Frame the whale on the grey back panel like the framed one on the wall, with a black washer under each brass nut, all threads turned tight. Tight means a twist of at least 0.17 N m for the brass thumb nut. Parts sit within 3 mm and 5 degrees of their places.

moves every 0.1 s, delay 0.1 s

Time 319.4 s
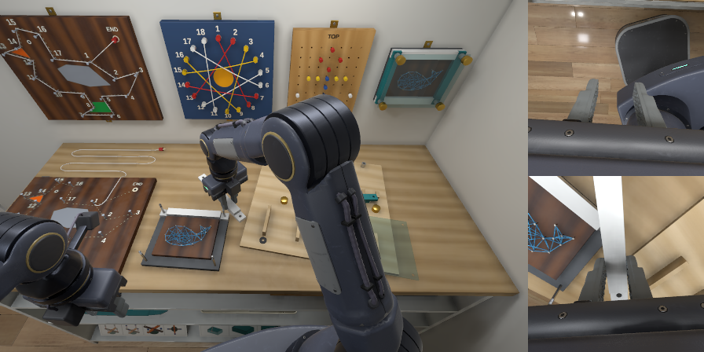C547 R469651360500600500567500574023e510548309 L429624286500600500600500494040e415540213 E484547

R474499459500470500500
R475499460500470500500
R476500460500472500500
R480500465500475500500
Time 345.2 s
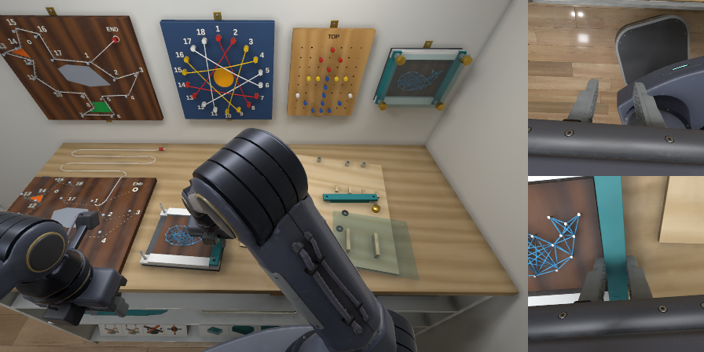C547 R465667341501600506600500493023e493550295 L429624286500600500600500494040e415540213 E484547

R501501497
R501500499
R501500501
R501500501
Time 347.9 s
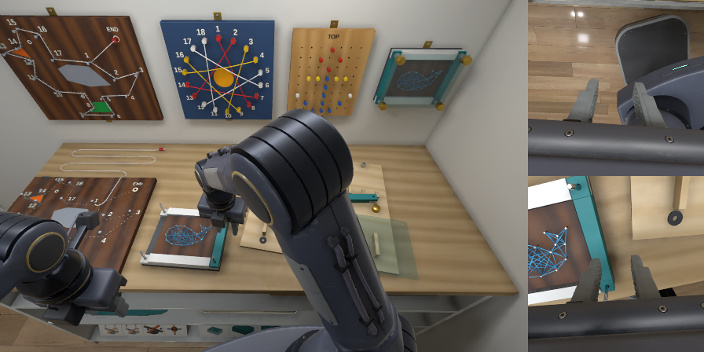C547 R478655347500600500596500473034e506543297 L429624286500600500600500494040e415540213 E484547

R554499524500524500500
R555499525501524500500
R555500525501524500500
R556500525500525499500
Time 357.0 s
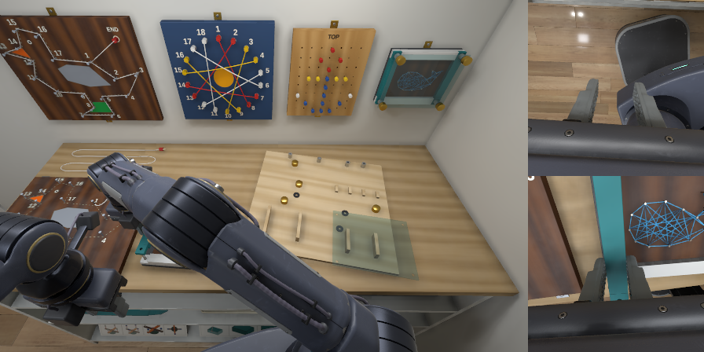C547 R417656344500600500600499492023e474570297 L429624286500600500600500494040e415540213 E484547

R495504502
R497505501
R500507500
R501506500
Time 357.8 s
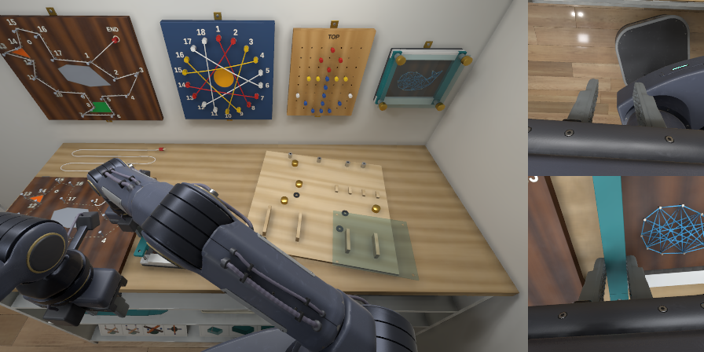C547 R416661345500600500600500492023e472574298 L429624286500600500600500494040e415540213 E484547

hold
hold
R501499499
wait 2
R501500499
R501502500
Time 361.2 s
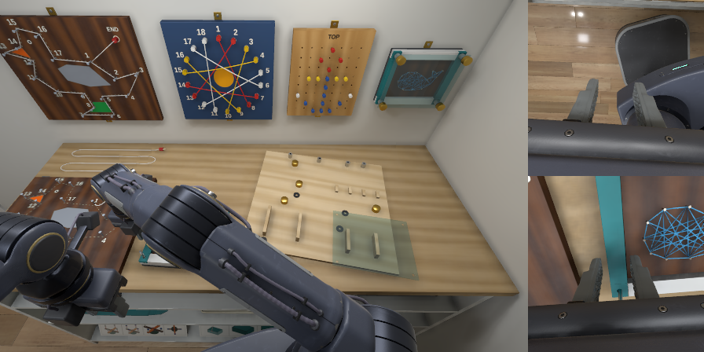C547 R415660345500600500600500491032e473572298 L429624286500600500600500494040e415540213 E484547

R530472495500505500500e518469486
R544485492500508500500
R552496489500509500500
R556499490500509500500
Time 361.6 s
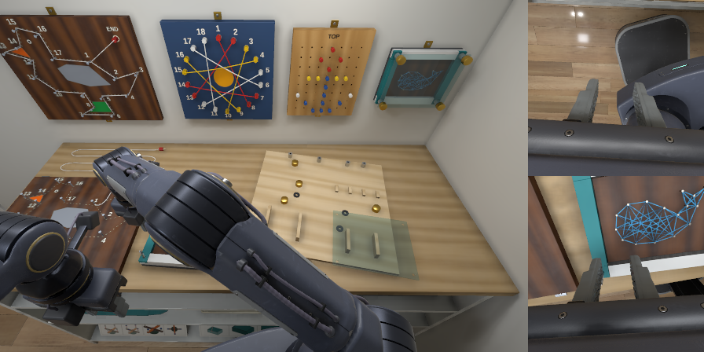C547 R429651342500600500599500483032e482558292 L429623286500600500600500494040e415540213 E484547

R557499490500509500500
R557499489500510499500
R557500489500510499500
R556500490500510499500
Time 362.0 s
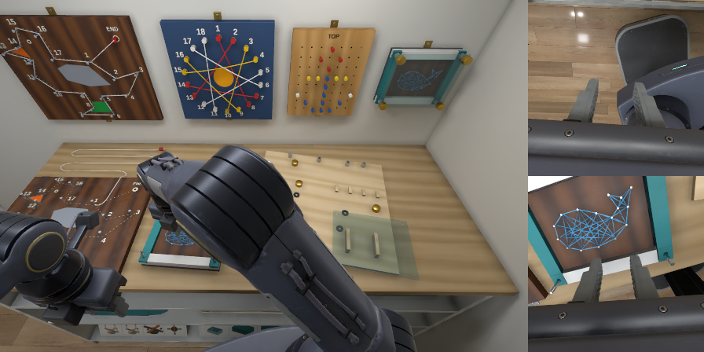C547 R452651338500600500595500470032e494547287 L429623286500600500600500494040e415540213 E484547

R555499490500509500500
R557499490500510500500e529482491
R556499490500509500500e528484491
R555499490500509499500
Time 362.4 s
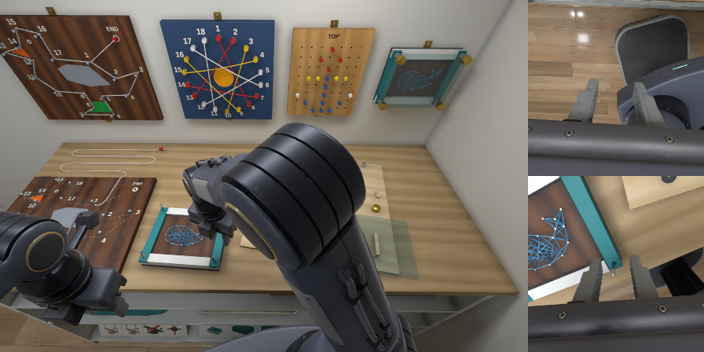C547 R474651334499600500590501457032e506539284 L429624286500600500600500494040e415540213 E484547

R556500490500510499500
R556500490500510499500
R553500490500509500500
R548499491500508500500
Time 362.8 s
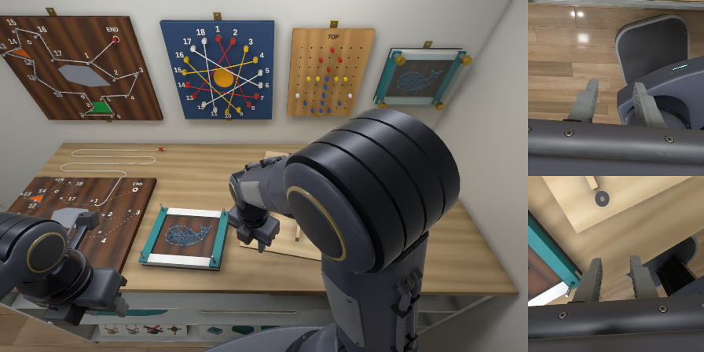C547 R497651330500600500584500445032e520534281 L429624286500600500600500494040e415540213 E484547

R537499493500506499500
R525499495500505499500
R514500497
R506500499
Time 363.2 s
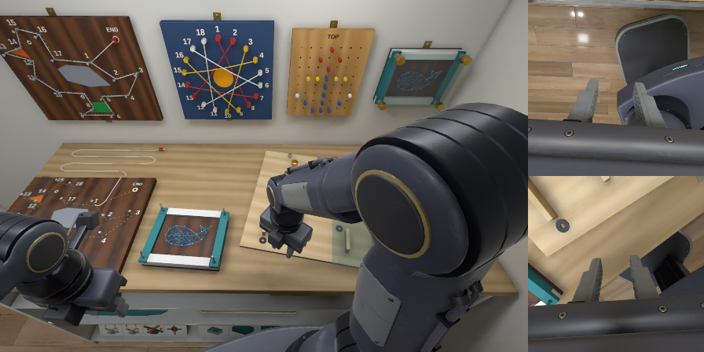C547 R510651328500600500579500438032e528533280 L429624286500600500600500494040e415540213 E484547

hold
hold
hold
hold
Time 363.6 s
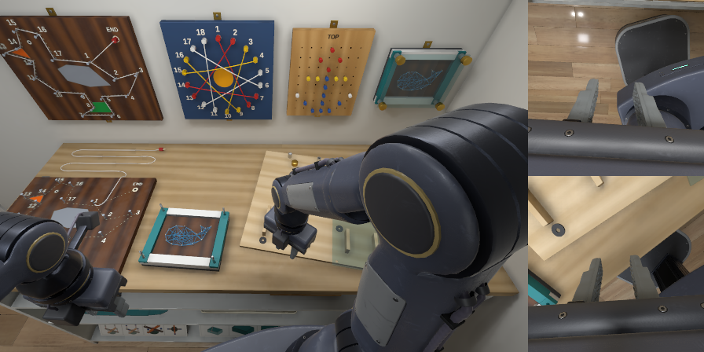C547 R511651328500600500579500438032e528533280 L429624286500600500600500494040e415540213 E484547

hold
R500500500
hold
R500499500
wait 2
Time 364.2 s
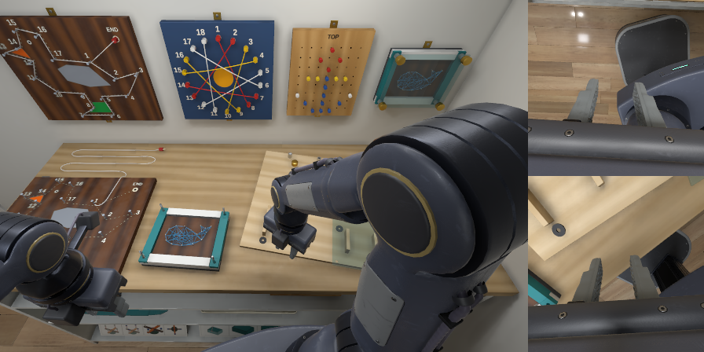C547 R511651328500600500579500438032e527533280 L429624286500600500600500494040e415540213 E484547

hold
B499499506
B497498518
B494496531
B491494544
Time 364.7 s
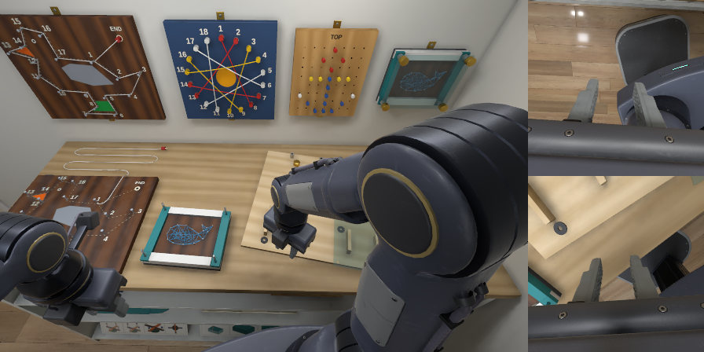C547 R511651328500600500579500438032e527533280 L429624286500600500600500494040e416540212 E484547

B489491555
B488490565
B487489571
B486489575
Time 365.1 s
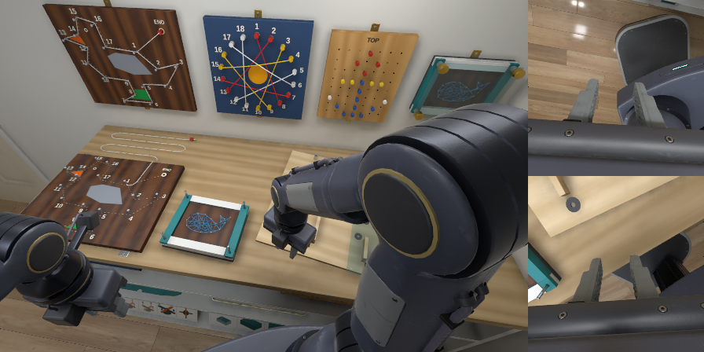C547 R511651328500600500579500438032e527533280 L429624286500600500600500494040e416540211 E484547

B485488578
B485488581
B485488581
B486489576
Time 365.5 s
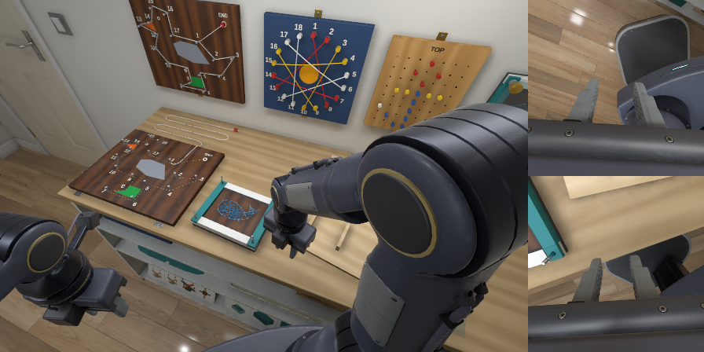C547 R511651328500600500579500438032e527533280 L429624286500600500600500494040e416540211 E484547

B487489571
B489491562
B490492553
B492494540
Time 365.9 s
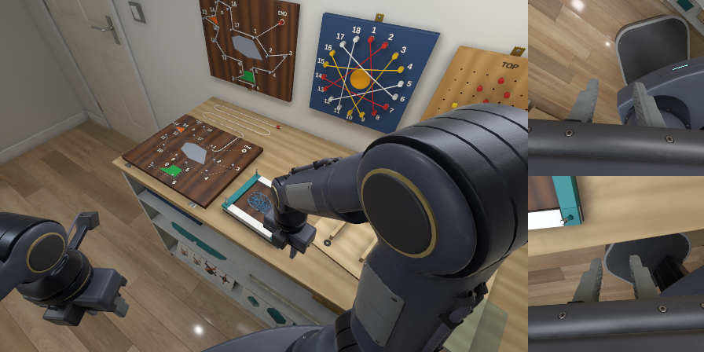C547 R511651328500600500579500438032e527533280 L429624286500600500600500494040e416540212 E484547

B495496527
B498498515
hold
hold
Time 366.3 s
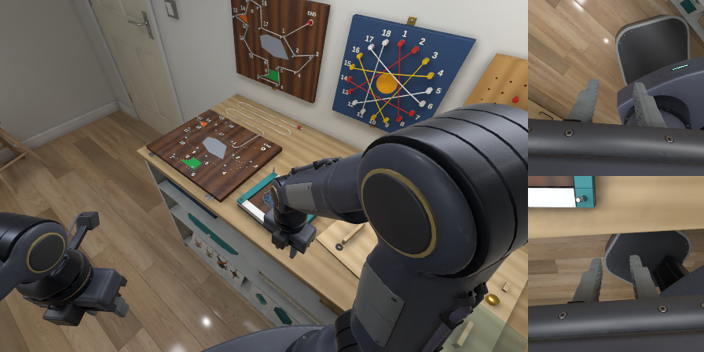C547 R511651328500600500579500438032e527533280 L429624286500600500600500494040e415540214 E484547

hold
hold
E497502
E480512
E453527
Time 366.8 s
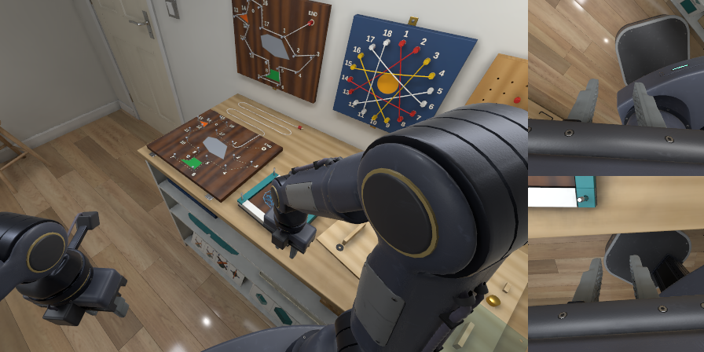C547 R510651328500600500579500439032e527533280 L428624286500600500600500494040e415540213 E483547

E430540
E425542
E443532
hold
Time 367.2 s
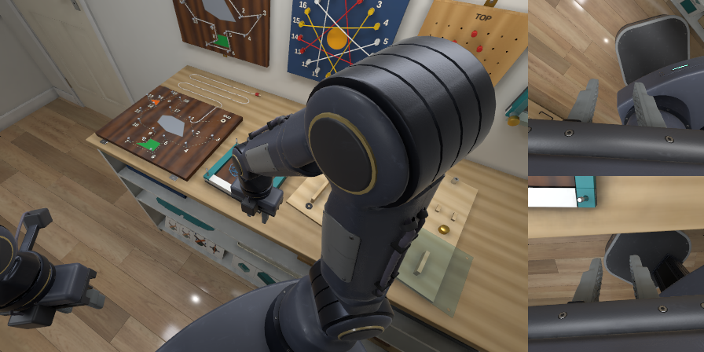C555 R485649330500600500592500461032e514530288 L417621269500600500598500520040e423538195 E468556

hold
hold
hold
hold
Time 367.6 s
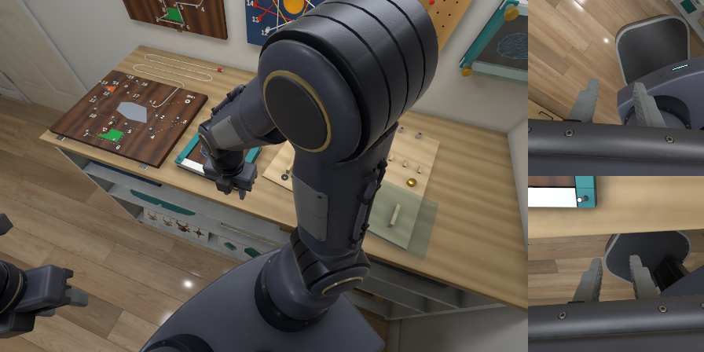C558 R478648330500600500595500468032e510530290 L415621263500600500596500527040e426537190 E464558

hold
R506500502500500500494
R513500506
R525500513
R535501519
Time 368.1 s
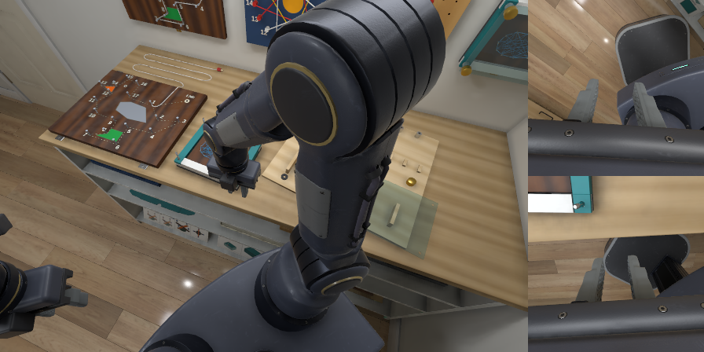C558 R483648333500600500595500468026e513529292 L415621263500600500596500527040e426537190 E464558

R544501523
R549501525
R551501526
R551501527
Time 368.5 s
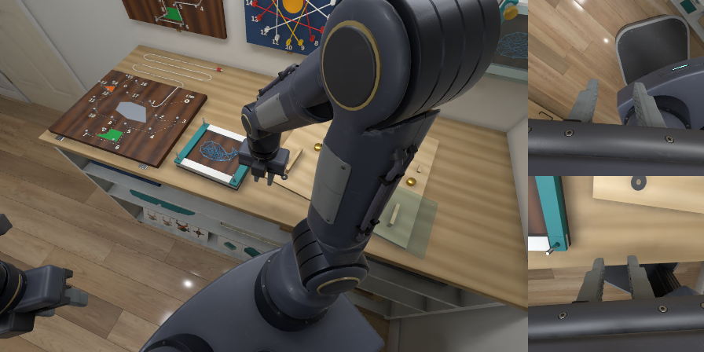C558 R502649342500600500595500468026e524530298 L415621263500600500596500527040e426537190 E464558

R551501527
R550501527
R551500527
R551500527
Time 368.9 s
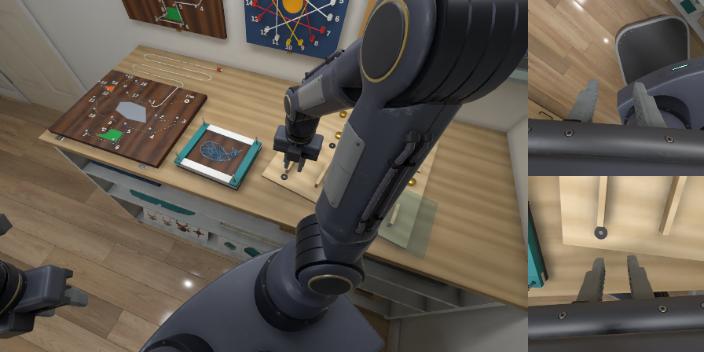C558 R523649354500600500595500468026e532531303 L415621263500600500596500527040e426537190 E464558

R550501527
R551501527
R551501527
R550501526
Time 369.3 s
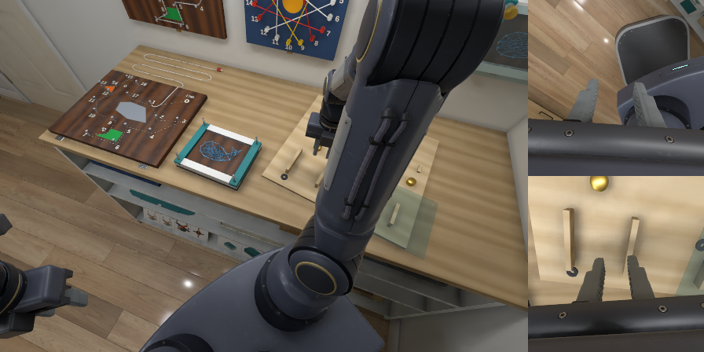C558 R543649365500600500595500468026e531534312 L415621263500600500596500527040e426537190 E464558

R551502527
R552501527
R551501526
R550501525
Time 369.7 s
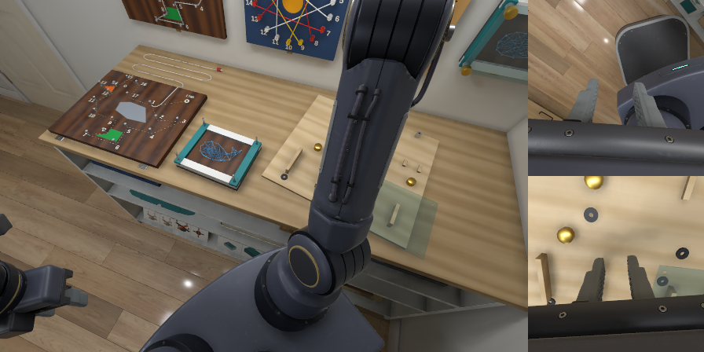C558 R564650376500600500595500468026e532541326 L414621263500600500596500527040e426537190 E464558

R551501526
R551501526
R550500526e516530531
R549500525
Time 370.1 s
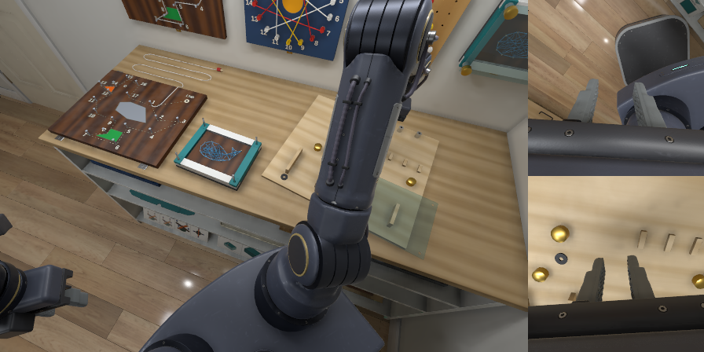C558 R585651387500600499595500468026e538552339 L414620263500600500596500527040e426537190 E464558

R549500525
R550501526
R550503527
R548507525
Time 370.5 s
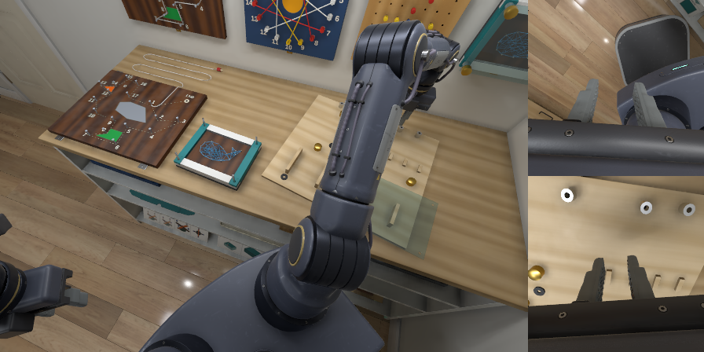C558 R605652398500600499595500468026e550568349 L414620263500600500596500527040e426537190 E464558

R534518517
R520529509
R506527504
R502518501
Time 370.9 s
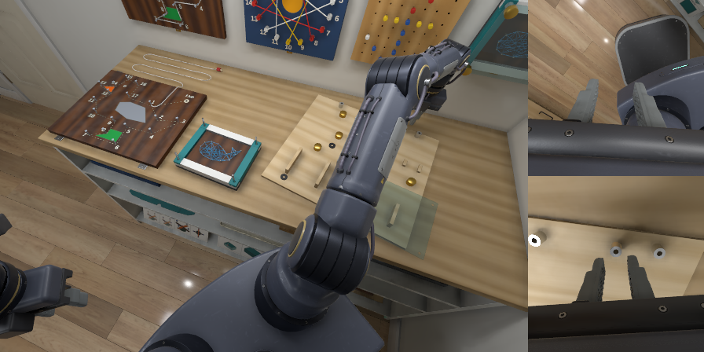C558 R615662403500600499595500468026e559582352 L414620263500600500596500527040e425537189 E464558

R500508500
hold
hold
hold
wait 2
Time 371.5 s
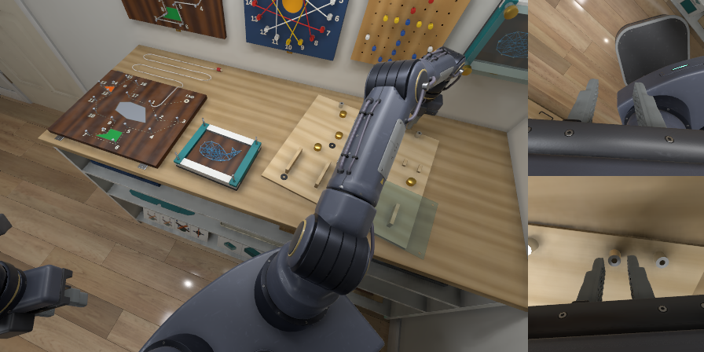C558 R615664403500600500595500468026e559583353 L414620263500600500596500527040e425537190 E464558

R499498498
hold
R499498499
hold
R499499499
hold
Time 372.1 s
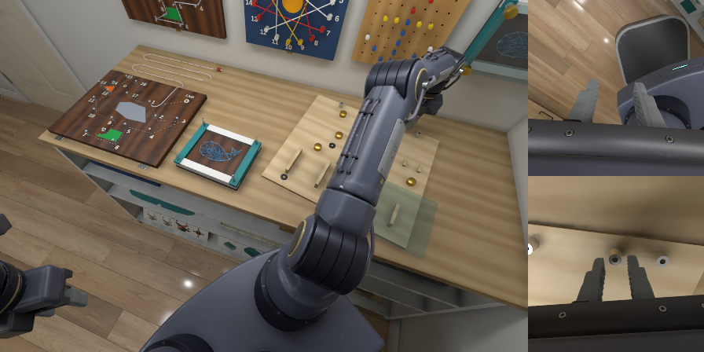C558 R615664403500600500595500468026e559583353 L414620263500600500596500527040e425537190 E464558

R499501499
R499503500
R499505500
R500505500
R500505499
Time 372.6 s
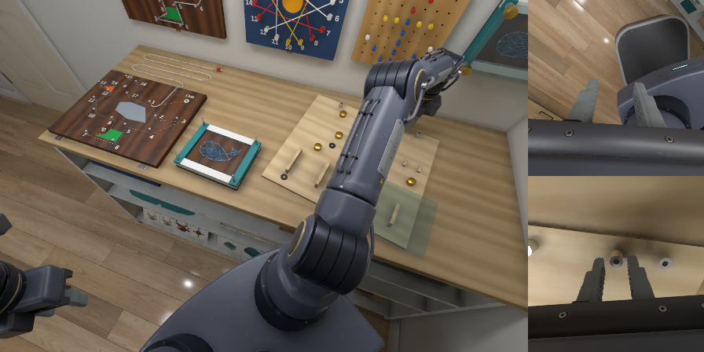C558 R615666403500600500595500468026e559584353 L414620263500600500596500527040e425537190 E464558

R500505499
R499505499
R499505499
R500505499
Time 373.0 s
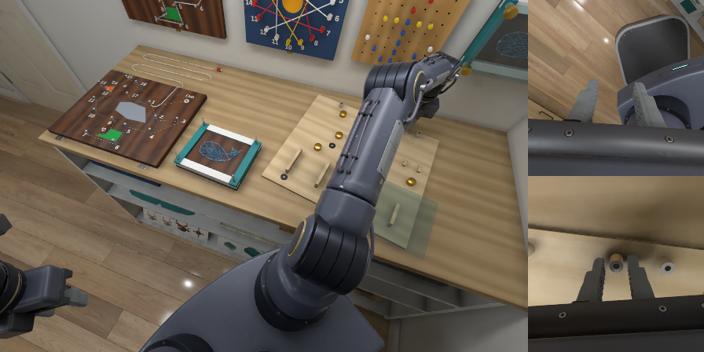C558 R615668403500600500595500468026e559585354 L414620263500600500596500527040e425537190 E464558

R500503498
hold
hold
hold
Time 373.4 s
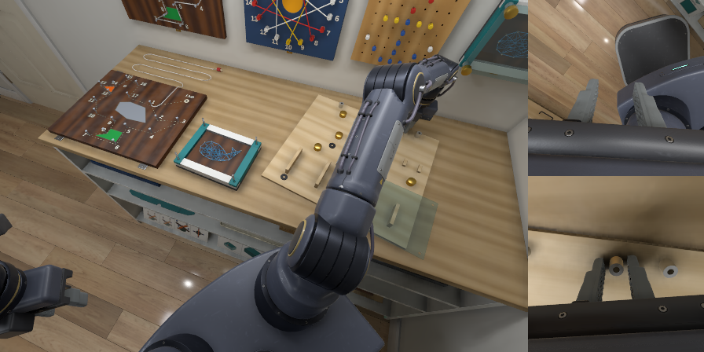C558 R615670403500600500595500468026e559585354 L414620263500600500596500527040e425537190 E464558

R500499499
R500499499500500500483
hold
hold
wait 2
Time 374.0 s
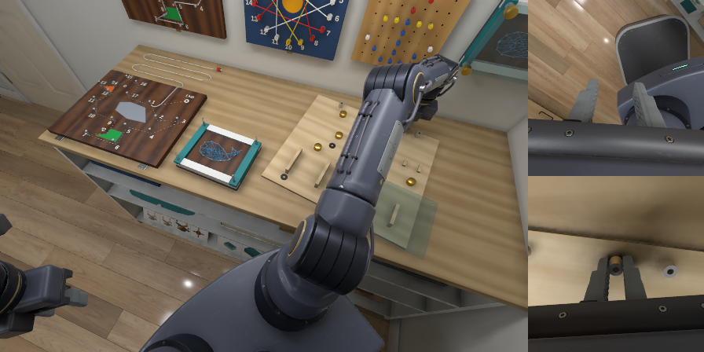C558 R615670403500600500595500468015e560585354 L414620263500600500596500527040e425537190 E464558

hold
R500496499500500500494
R500490499
R500478499
R499465499
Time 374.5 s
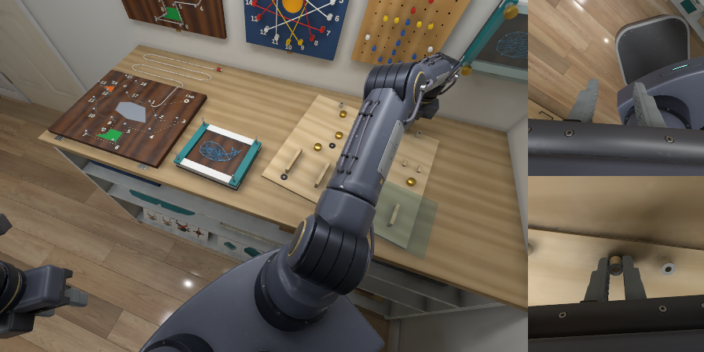C558 R615666403500600500595500468015e559583353 L414620263500600500596500527040e425537189 E464558

R493459498
R482462496e483473495
R468473494e472468495
R454486493
